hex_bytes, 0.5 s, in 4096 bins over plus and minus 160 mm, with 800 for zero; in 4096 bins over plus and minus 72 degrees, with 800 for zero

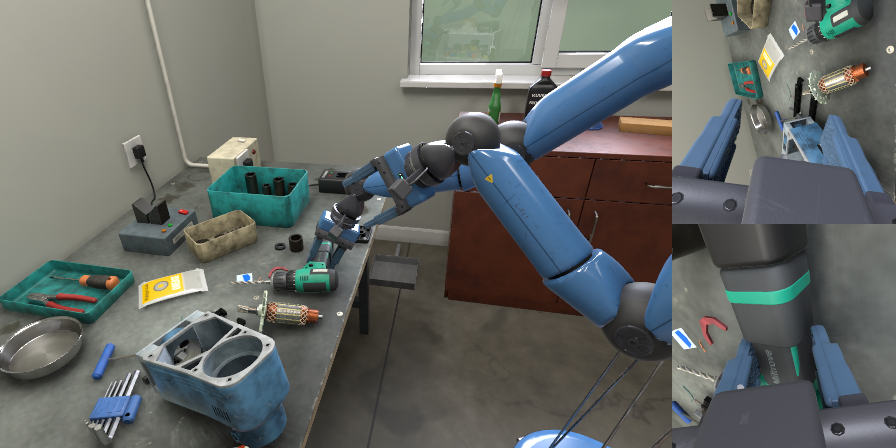R -66 628 881, -46 89 -4, 89 45 -8, 46. L 29 362 683, -69 61 38, 43 77 -47, 70. Camera 1456, -2 51 86, 100 5 0

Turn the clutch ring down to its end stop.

7FF80481F8028107FA59D7F28017F4800800800000
